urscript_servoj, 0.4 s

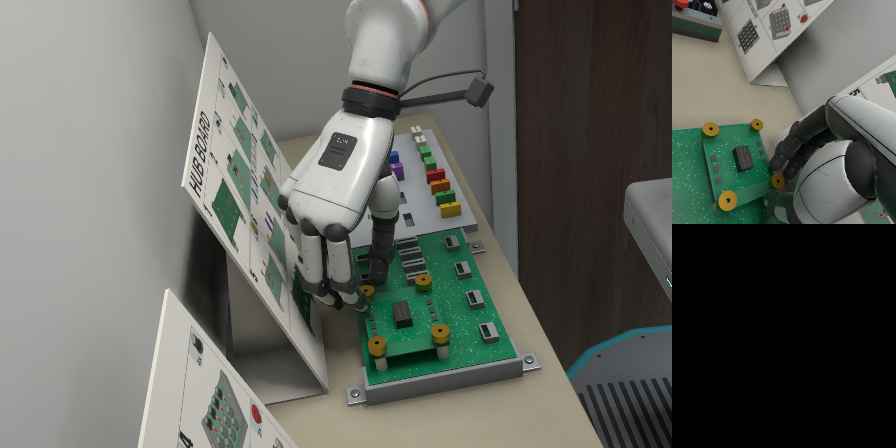R joints -12 7 108 23 46 -73, 590 218 62, 0 -1 -100, 63 77 -1, 23, tips 22 44 176, 33 89 178, 9 88 178, -14 57 94, -30 56 85. Torso joints 393. Camera 528 809 561, 11 -82 -57, -99 -2 -17
servoj([-0.2178, 0.1293, 1.8837, 0.4046, 0.8060, -1.2710])
rq_move(212)
set_thumb([0.022, 0.044, 0.176])
set_index([0.033, 0.089, 0.178])
set_middle([0.009, 0.088, 0.178])
set_ring([-0.014, 0.057, 0.094])
set_little([-0.030, 0.056, 0.085])
set_torso([0.393])

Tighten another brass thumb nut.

servoj([-0.2088, 0.1372, 1.8761, 0.4209, 0.8289, -1.3109])
rq_move(216)
set_thumb([0.022, 0.046, 0.176])
set_index([0.033, 0.087, 0.178])
set_middle([0.009, 0.085, 0.178])
set_ring([-0.015, 0.057, 0.093])
set_little([-0.030, 0.056, 0.084])
